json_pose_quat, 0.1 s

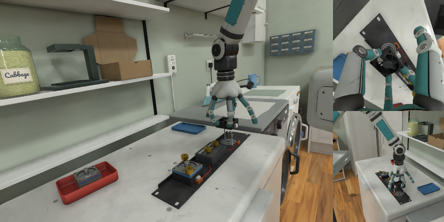R 545 88 90, 1 0 -100, -52 85 0, 61, tips 0 -39 146, 89 -29 145, 22 31 146, -22 31 146, -95 -31 143. Base. Camera -27 470 313, 94 -25 -24, -29 -95 -11
{"arm": {"position": [0.545, 0.088, 0.090], "rotation": [0.003, -0.271, 0.963, -0.001], "gripper": 0.061, "thumb": [0.000, -0.039, 0.146], "index": [0.089, -0.029, 0.145], "middle": [0.022, 0.031, 0.146], "ring": [-0.022, 0.031, 0.146], "little": [-0.095, -0.031, 0.143]}, "base": [0.000, 0.000, 0.000]}

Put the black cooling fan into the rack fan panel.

{"arm": {"position": [0.543, 0.088, 0.081], "rotation": [-0.001, -0.275, 0.961, 0.002], "gripper": 0.046, "thumb": [0.000, -0.022, 0.140], "middle": [0.017, 0.019, 0.142], "ring": [-0.017, 0.018, 0.142]}}
